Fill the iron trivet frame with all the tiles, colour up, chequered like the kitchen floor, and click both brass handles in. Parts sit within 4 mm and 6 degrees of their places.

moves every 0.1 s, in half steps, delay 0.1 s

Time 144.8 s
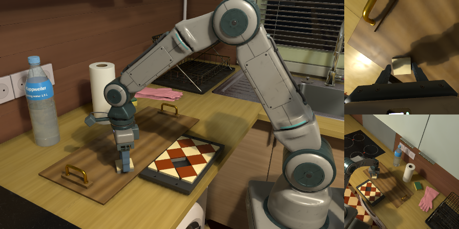C526 R468637444500600500471500596058e537528425

hold
R500500500500500500460
R500500500500500500460
R500500500500500500460
R500500500500500500490
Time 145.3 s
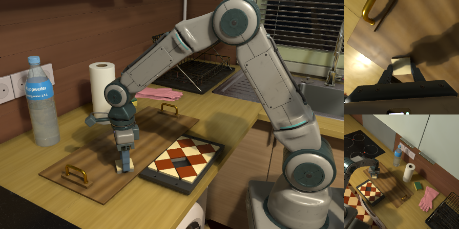C526 R468637444499600500471500596049e537528425

R500500500500500500490
R500500500500500500490
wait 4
R500486500
R503472499
R514462500
R530462501
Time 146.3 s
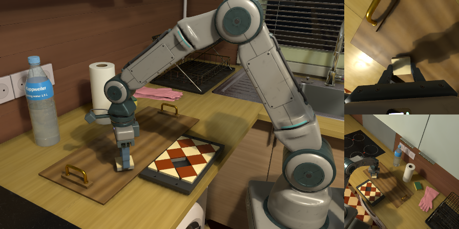C526 R468633443499600500471500596049e539527424

R553466504
R572472505
R583480506
R584488504
